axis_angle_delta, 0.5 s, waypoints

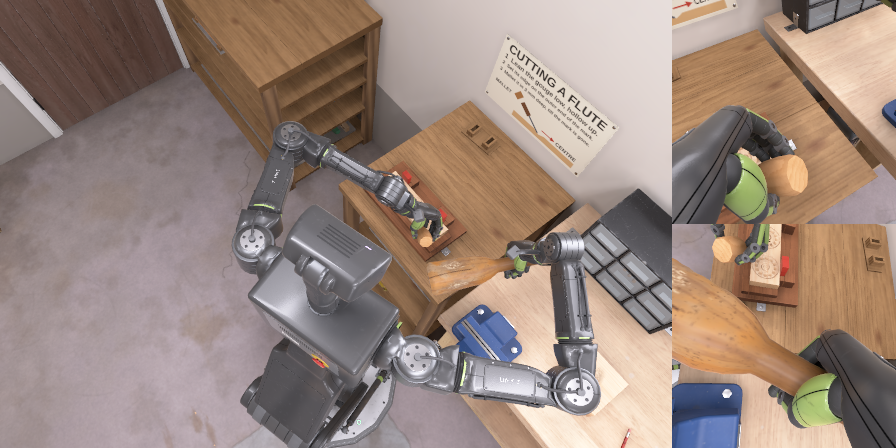R 403 -307 1071, -39 -17 -90, 64 66 -40, 0, tips 14 49 119, 21 46 124, 4 44 123, -12 47 122, -27 48 108. L 401 -73 994, -33 -35 -88, -88 46 15, 26, tips -13 -25 119, 21 -62 124, 5 -69 125, -11 -76 122, -27 -70 109. Base. Camera -173 -203 2278, 33 26 -91, 59 -81 -2

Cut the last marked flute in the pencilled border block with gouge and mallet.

right position: 0.0 0.0 0.2; rotation: 0.84 0.54 0.00 1.3; thumb: 0.8 3.2 -2.0; index: -0.4 -3.1 -2.1; middle: 0.2 -0.9 -0.6; little: 0.0 0.1 0.0
left position: -0.1 0.0 -0.3; rotation: -0.71 0.52 -0.47 0.1; gripper: 1.1; thumb: 1.5 -3.2 -0.8; index: -0.1 1.3 -0.5; middle: 0.0 1.1 -0.4; ring: 0.0 0.3 0.0; little: 0.0 0.4 -0.1
base: 0.0 0.0 0.0
